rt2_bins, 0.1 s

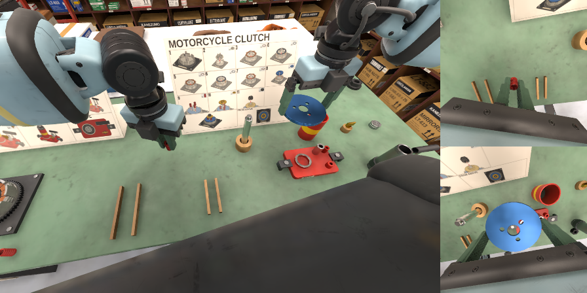R 438 -321 191, -1 0 -100, -12 -99 1, 109. L 465 37 141, 1 1 -100, -50 -86 -1, 16. Base. Camera 203 -21 478, 53 -17 -83, -30 -95 0

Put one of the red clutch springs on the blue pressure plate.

0 128 128 128 128 128 128 35 128 128 128 128 128 128 237 133 141 132
